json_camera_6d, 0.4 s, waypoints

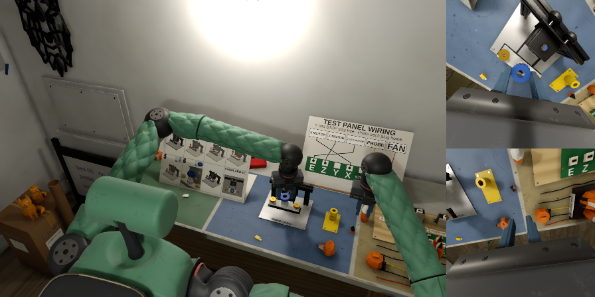R 486 222 1194, 4 80 59, 92 20 -33, 23. L 240 183 1332, 4 75 66, 100 -8 4, 39. Base. Camera 1078, -5 -80 -60
{"right": {"position": [0.486, 0.222, 1.194], "rotation": [0.383, -0.564, 0.732, 0.923, 0.195, -0.333], "gripper": 0.023}, "left": {"position": [0.240, 0.183, 1.332], "rotation": [-0.081, -0.653, 0.753, 0.996, -0.081, 0.036], "gripper": 0.039}, "base": [0.000, 0.000, 0.000]}

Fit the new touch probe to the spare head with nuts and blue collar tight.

{"right": {"position": [0.485, 0.222, 1.194], "rotation": [0.383, -0.564, 0.732, 0.923, 0.194, -0.333], "gripper": 0.023}, "left": {"position": [0.240, 0.191, 1.338], "rotation": [-0.081, -0.653, 0.753, 0.996, -0.081, 0.036], "gripper": 0.033}, "base": [0.000, 0.000, 0.000]}
